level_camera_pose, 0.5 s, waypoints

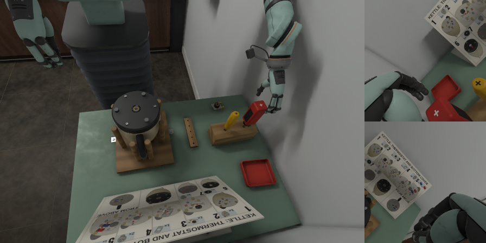R -247 279 297, 0 100 0, 19 0 -98, 0, tips 13 31 105, 18 42 105, 4 44 106. L 310 447 345, 1 100 0, -22 0 97, 58, tips 13 -4 105, 18 -74 106, 4 -74 105. Base. Camera 693, 7 87 50, 100 -8 0
R438570324500600500519500402000t500500500i500500500m500500500 L577612336501600500478500597058t500500500i500500500m500500500 B500500500

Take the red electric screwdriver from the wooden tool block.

Rt500507498i500496499m500496498 L578624336500600499478501598058
